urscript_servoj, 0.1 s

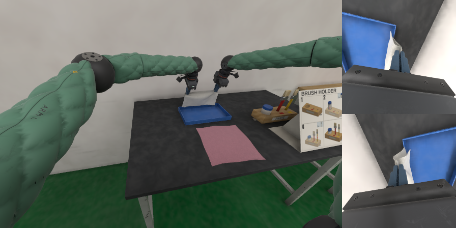R joints -47 124 36 90 102 -54 -62, 882 -564 154, 38 -2 -93, -92 7 -38, 2. L joints 105 -12 -105 58 92 -73 -24, 898 -357 152, 37 -3 -93, 93 -7 37, 2. Torso joints 527. Base. Camera 149 -31 506, 81 -22 -55, -27 -96 0
servoj([-0.8155, 2.1577, 0.6223, 1.5681, 1.7812, -0.9501, -1.0752]) # right
rq_move(249) # right
servoj([1.8328, -0.2059, -1.8348, 1.0074, 1.6012, -1.2711, -0.4126]) # left
rq_move(249) # left
set_torso([0.527])
set_base([0.000, 0.000, 0.0000])

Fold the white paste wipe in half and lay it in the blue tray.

servoj([-0.8121, 2.1412, 0.5991, 1.6086, 1.7437, -0.9301, -1.0435]) # right
rq_move(244) # right
servoj([1.8296, -0.1937, -1.8568, 1.0613, 1.5925, -1.2497, -0.3670]) # left
rq_move(245) # left
